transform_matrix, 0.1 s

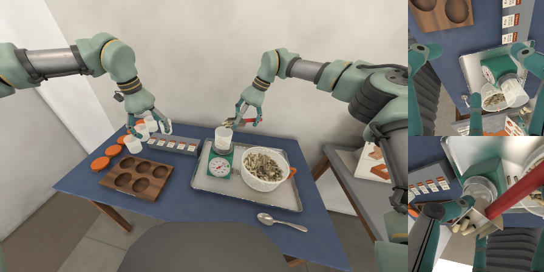R 621 -156 1036, 4 32 -95, -89 -42 -18, 88, tips 0 -11 147, 67 41 145, -54 41 145. L 515 183 1069, 10 -15 -98, 99 13 9, 96, tips 0 56 147, 48 -28 147, -49 -28 147. Base. Head 0 40. Camera 113 -1 1368, 76 0 -65, 0 -100 0
right matrix: 0.460 -0.887 0.043 0.621 -0.847 -0.424 0.320 -0.156 -0.266 -0.184 -0.946 1.036; gripper: 0.088; thumb: 0.000 -0.011 0.147; index: 0.067 0.041 0.145; middle: -0.054 0.041 0.145
left matrix: -0.111 0.988 0.104 0.515 0.981 0.126 -0.147 0.183 -0.159 0.086 -0.984 1.069; gripper: 0.096; thumb: 0.000 0.056 0.147; index: 0.048 -0.028 0.147; middle: -0.049 -0.028 0.147
base: 0.000 0.000 0.000
head: 0.000 0.699

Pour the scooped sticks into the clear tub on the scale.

right matrix: 0.494 -0.855 0.157 0.619 -0.865 -0.501 -0.010 -0.144 0.087 -0.131 -0.988 1.050; gripper: 0.074; thumb: 0.000 0.012 0.133; index: 0.066 0.031 0.146; middle: -0.048 0.021 0.147
left matrix: -0.111 0.988 0.105 0.514 0.981 0.126 -0.147 0.184 -0.158 0.087 -0.984 1.069; thumb: 0.000 0.056 0.146; index: 0.049 -0.028 0.147
head: 0.001 0.699
